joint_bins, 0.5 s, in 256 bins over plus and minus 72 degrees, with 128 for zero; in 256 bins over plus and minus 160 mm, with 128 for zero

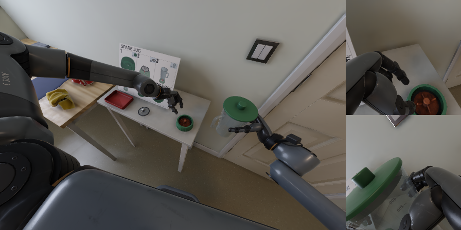R joints -18 70 -20 132 12 1 119, 469 -151 172, 16 95 -25, 99 -17 0, 89, tips 17 -13 121, 28 93 125, 6 91 125, -16 87 121. L joints 90 77 -113 108 -71 16 -146, 516 103 103, -19 -47 -86, -98 17 13, 18, tips 17 -22 124, 26 -70 125, 6 -44 75, -13 -40 67. Torso joints 630. Base. Camera 122 20 577, 58 16 -80, 27 -96 0

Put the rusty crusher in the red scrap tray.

128 128 128 128 128 127 128 196 127 127 128 128 128 128 128 128 128 128 128 128 147 121 116 136 64 130 218 49 128 128 128 128 128 128 128 128 128 128 128 128 128 128 128 128
